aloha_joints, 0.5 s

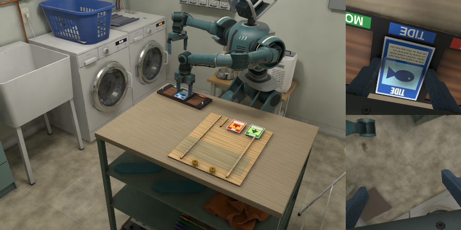R joints 97 59 -75 116 -76 107 -39, 382 -244 160, -1 1 -100, 99 16 -1, 110. L joints 100 21 -105 86 -80 79 -93, 500 71 34, 0 -1 -100, -43 90 -1, 67. Torso joints 312. Base. Camera 1259 1448 875, -38 -76 -53, -90 44 1
[1.740, 0.374, -1.826, 1.492, -1.398, 1.387, -1.616, 0.61, 1.696, 1.023, -1.306, 2.032, -1.327, 1.869, -0.677, 1.00, 0.312, 0.000, 0.000, 0.000]

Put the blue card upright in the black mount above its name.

[1.733, 0.373, -1.829, 1.490, -1.403, 1.380, -1.616, 0.58, 1.696, 1.022, -1.306, 2.032, -1.327, 1.869, -0.677, 1.00, 0.312, 0.000, 0.000, 0.000]
